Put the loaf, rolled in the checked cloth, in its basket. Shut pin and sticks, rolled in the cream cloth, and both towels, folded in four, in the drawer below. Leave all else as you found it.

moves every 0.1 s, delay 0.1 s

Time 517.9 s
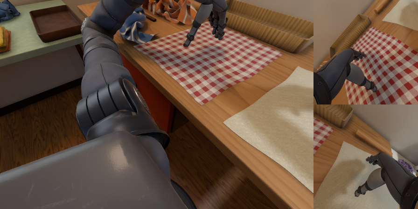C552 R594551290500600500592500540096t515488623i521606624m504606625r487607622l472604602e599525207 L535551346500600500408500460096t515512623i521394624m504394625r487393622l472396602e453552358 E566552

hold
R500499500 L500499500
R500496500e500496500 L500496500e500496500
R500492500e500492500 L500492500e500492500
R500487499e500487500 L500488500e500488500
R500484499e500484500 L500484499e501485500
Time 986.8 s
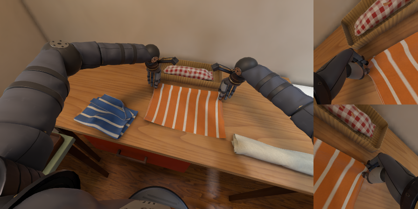C552 R582634361490595471531531590000t516544623i522557627m504552624r487553622l472555610e608577277 L500634382495595469484469406000t515458623i522445626m504446625r487447622l472445609e435557328 E515552

R502498507t500485501i499511499m500513501r500510500l500510500 L502498507t501514500i499488500m500488500r501491499l499489500
R502496509500499500500t500496500i500503500m500503500r500504500l500504500 L503496509501500500500t500504500i500496500m500496500r500497499l500496500
R502491510501498500500t500492500i500509500m500508500r500510500l500509500 L503492510502501499500t500508500i500492500m500492500r500490500l501491500
R503486510503496499500t500497500i500503501m500503500r500505500e499490504 L502487510503504499500t500503500i500497500m500497500r500495500l501495500
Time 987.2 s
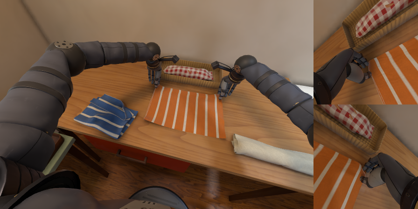C552 R583634364490595471532531590021t515529624i521564625m504565626r487564622l472565609e605577279 L500633385495595470484469406021t515472624i521435625m504435625r488437621l472434610e438557328 E515552

R503482506504494499500t500493500i500507500m500506500r500507500l500508500 L500482506504506499500t500506500i500493500m500494500r500492500l500493500
R502480500505492499500t500497500i500503500m500503500r500503500l500504500 L498479500505508499500t500503500i500497500m500497500r500497500
R502480497505491499500t500494500i500505500m500505500r500505500l500506500 L497479497505510499500t500506500i500495500m500495500r500495500l500495500
R502480497505490499500t500497500m500503500l500503500 L497480497505510498500t500504500e484486497
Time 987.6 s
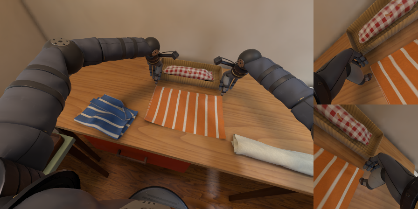C553 R584627366493597475524526594032t515523624i521571625m504571625r487571622l472573610e607573279 L501627388494597475476475406032t515477624i521429625m504429625r487429621l472427610e436555328 E515552

R501483497505489499500t500495500i500505500m500504500r500505500l500504500 L497484496504511498500t500505500i500495500m500495500r500495500l500496500e484490497
R499487497505487500500m500503500 L498487494504512498500t500504500l500496500e483493496
R497489496504487501500t500496500i500504500m500504500r500504500l500504500 L499488492504513498500t500504500i500496500m500496500r500496500l500496500
R497490495504487501500t500496500i500503500m500503500 L498489490503514498500t500504500i500497500m500497500r500496500l500496500
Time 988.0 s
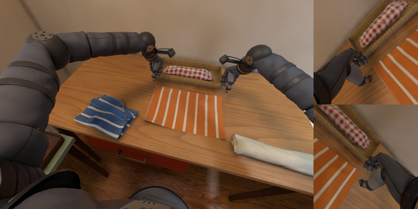C552 R585620366498598482509518598042t515519624i521576625m504575625r487576622l472578610e612572275 L500620386493598483461482410043t515482624i521424625m504424625r487424621l472422610e429550327 E515552

R496490495504487500500t500496500i500503500m500504500r500503500l500504500 L497490488503514497500i500497500m500497500
R496491494504487500500t500496500i500503500r500503500l500503500 L497491487503513497500t500504500i500497500m500497500r500497500l500497500
R494492493504486501500t500497500i500503500m500503500r500504500l500503500 L497491485503513498500i500497500m500497500r500497500l500497499
R494493493504486501500t500497500i500503500m500503500l500503500 L497493483503513498500t500503500i500497500m500497500r500497500l500497499
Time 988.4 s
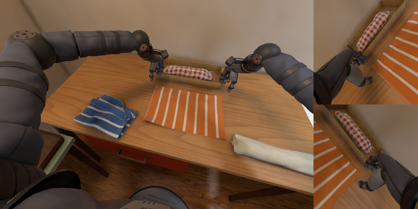C552 R583616364501599488489512599050t515514624i521579625m504580626r487580622l472582610e615571272 L499616382494599490443488419051t515486624i521420625m504420625r487420621l472417610e421549324 E515552

R494494493504487501500t500497500i500503500m500503500r500503500l500503500 L497495482503513498500t500503500i500497500m500497500r500497500l500497500
R493496494503489500500t501497500i500503500m500503500r500503500l500503500 L498497483502512498500t500503500i500497500m500497500
R495498495502491500500 L498498487502509498500r500498500
R496500496502494500500 L499499491501506498500
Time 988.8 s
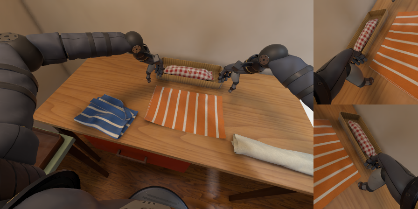C552 R581613361502600493471507595057t515511624i521583625m504583626r487584622l472587610e618572268 L497613375495600495428493431058t515490624i521417625m504417625r487416621l472413609e413549322 E515552

R498500498501497500500e502498498 L499500495
Re501497500 L500500497500501500500
hold
hold
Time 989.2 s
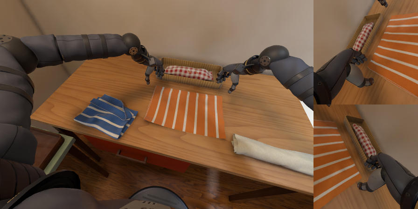C552 R580613360503600495465505594059t515510624i521584625m504584625r487585622l472587610e618572267 L497613372496600497424495435060t515491624i521416625m504416625r487415621l472413609e411550320 E515552

R498500499500498501500 L501500497500502500500
R495500498500495501500t500499500i500501500m500501500 L503500491500505500500i500499500l500499500
R492501497501492500500 L506501485500508499500e498499499
R489501496501489500500t500499500i500501500r500501500l500501500 L508501480500511499500t500501500m500499500r500499500e498499499
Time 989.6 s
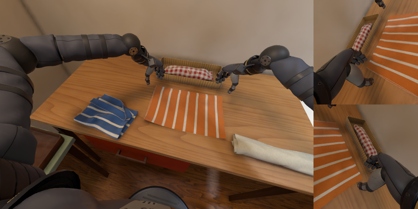C553 R579613360502600495462505592060t515509624i521584625m504584625r487585622l472587610e619572267 L498613370496600497422495437060t515491624i521416625m504416625r487415621l472413609e411550320 E515552

R486502496501487501500 L509502477500513499500e498500499
R485502496501486501500t500499500i500501500m500501500 L510503476500514499500t500502500i500499500m500498500r500499500l501499500
R484503496501486501500 L511504476501514499500m500499500
R484504496501486501500t500498500i500501500m500501500r500501500l500501500 L511504476501514499500i500499500m500499500r500499500l500499500
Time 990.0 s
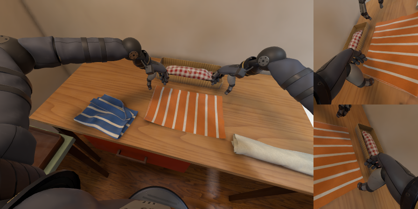C552 R573614358502600497446503584061t515509624i521585625m504585625r487586622l472588609e618573268 L501614361497600498412496452062t515492624i521415625m504415625r487414621l472412609e410550320 E515552

R483505495500486501500t500499500m500501500 L512504476500514499500
R483505495500486501500t500499500i500501500m500501500r500502500 L513505477500514499500i500499500m500499500r500499500
R483505496501486501500 L513506477500514498500
R483506496501486501500t500499500i500501500m500501500 L513506478500514498500t500501500i500499500m500499500r500499500l500499500
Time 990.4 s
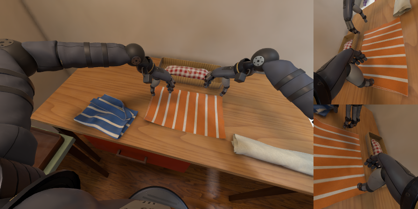C552 R566616357501600498430502571064t515507624i521586625m504586625r487587622l473588609e615575270 L507616351498600500404498472064t515493624i521414625m504414625r487413621l472411609e410552320 E515552

R482506496501486501500 L514506478500513499500
R480506496501487501500 L515507478500513499500
R480508495500488501500 L516508477500513499500
R478510495500488501500 L517509476500512500500e515504506
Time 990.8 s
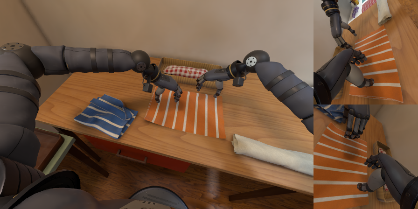C552 R558618355500600500417500555065t515507624i521587625m504587625r487588622l473588609e612578272 L513619342500600500400500491065t515493624i521413625m504413625r487413621l472411609e413555322 E515552

R477511495500488500500 L518511476500511500500e515504506
R477512496500488500500 L518512477500511499500e518507506
R478514496500488500500 L518514478499512499500
R478516497500489501500 L518515481500512500500
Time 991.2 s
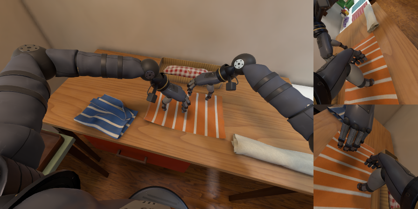C552 R549623353499600500408499540065t515507624i521587625m504587625r487588622l473588609e607581276 L520623332500600500400500509065t515493624i521413625m504413625r487413621l472411609e420558324 E515552

R480518497500490501500 L517518484500510500500
R483519499500492500500 L515520488500507500500
R486521500e489507504 L513522491500504499500
R489523500e492507502 L509523494
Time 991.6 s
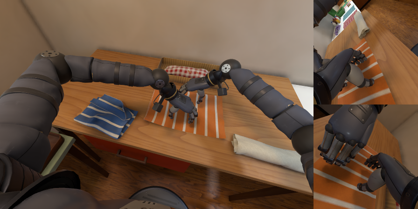C552 R540631352499600500403499526065t515507624i521587625m504587625r487588622l473588609e600585279 L527631325500600500403500523065t515493624i521413625m504413625r487413621l472411609e428563326 E515552

R494520499 L505519497
R498514500 L502513499500500500500
R501507500 L500507500
hold
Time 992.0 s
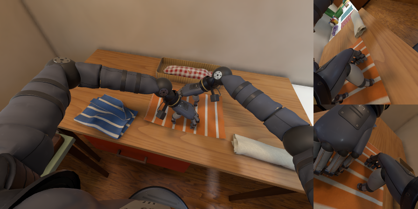C553 R537639352499600500403499525065t515507624i521587625m504587625r487588622l473588609e598587279 L530639324501600500403501525065t515493624i521413625m504413625r487413621l472411609e431568326 E515552

hold
hold
R500500500 L500500500
R500502500 L500501500
R500503500 L500502499
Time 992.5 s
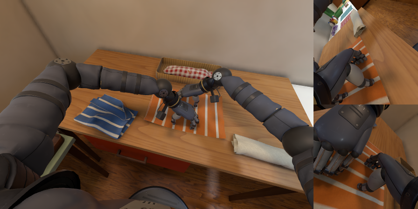C552 R537639352499600500403499525065t515507624i521587625m504587625r487588622l473588609e598588279 L530640324501600500403501525065t515493624i521413625m504413625r487413621l472411609e431569326 E515552

R500503500 L500502499
R500503500
L500502500
R500503500
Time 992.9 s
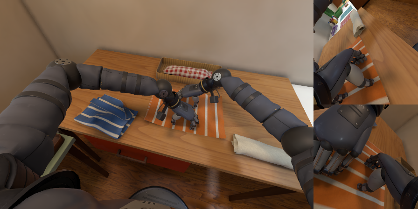C552 R537640352499600500403499525065t515506624i521587625m504587625r487588622l473588609e598588280 L530640324501600500403501525065t514493624i521413625m504413625r487413621l472411609e431569326 E515552

R500504500 L500502501t501500500
Rt500506500i500498500m500499500r501494500l500495500 L500503501t501495500i500503500m500501500r500506500l500506500
Rt500515500i500493500m500497500l500495500 Lt501487500i500507500m500503500
Rt501523498i500489499m500494499r500495500l500497499 Lt501479499i500510500m500505500
Rt501521498i500490500m500493500r500496500l499500498 Li500509500m500506500r500504500l500502499
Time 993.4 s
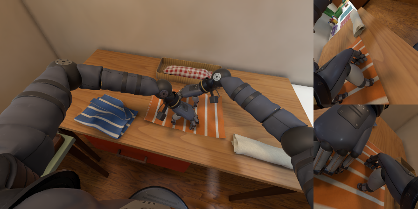C552 R537640353499600500403499525061t515509624i521585625m504586625r488583622l473582611e597588280 L530640324501600500403501525061t515491624i521416625m504414625r487417621l473417610e432569326 E515552

Rt501517497i500491499m500492499r500494500l499496498 L500502500t501485498i500508499m500507499r500506500l500505500
R500503500t500506499m500493500r500492500l499493499 Lt501494499i500506500m500507500r500508500l500507500
Rt500501500i500496500m500496500l500495500 L499502500t501499500m500504500r500505500l500505500
Rt499492502i500502501m500500501r499500500l500501500 Lt500506501i500499500m500500501r500499500l500499500
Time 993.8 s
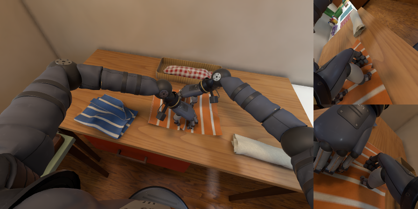C552 R537640352499600500403499525030t516530622i521574624m504577624r488577622l472578609e597588279 L530640324501600500403501525033t515472623i521426625m504422624r487424621l472422609e432569326 E515552

Rt499486502i500506501m500504501r500505500l500506500 Lt500512501i500495500m500497500r500494500l500494500
Rt499485502i500507501m500504501r500507500l500507500 Lt500513501i500493500m500496500r500494500l500493500
Rt500486501i500507500m500504500l500504500 Lt500512501i500494501m500496501
Rt500488501i500505500m500503500 Lt500510501i500495501m500497501
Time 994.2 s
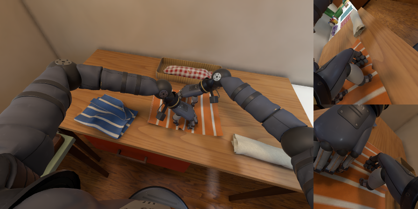C552 R537640352498600500403498525042t515521624i521577626m504579625r487579622l472582609e597588280 L530640324501600500403501525044t515480624i521422625m504421625r487421621l472418609e431569326 E515552

Rt500490500 L500503501t500508500i500497500
Rt500492500i500501500 Lt500506500
Rt500504500i500498500m500499500r500495500l500495500 Lt500495500i500502500m500501500r500505500l500506500
Rt501518498i500492499m500496499 Lt501482498i500508499m500504499
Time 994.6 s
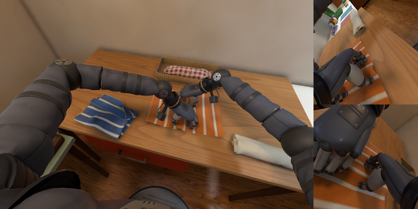C552 R537640352499600500403499525055t515511624i521582625m504581625r487581622l473583609e597588280 L530640324501600500403501525055t515489624i521418625m504419625r487419621l472417609e432569326 E515552

Rt502528495i500487498m500493499 Lt502471495i500514498m500507499l500504500
Rt503530493i499486498m500492499r500498500l500498500 Lt503471493i500515497m500508498r500502500l500502500
Rt502520495i499488498m500492499r500495500l500496500 Lt502482495i500512498m500508499r500505500l500504500
Rt500505500i500494500m500494500r500493500l500493500 Lt500496500i500506500r500507500l500507500
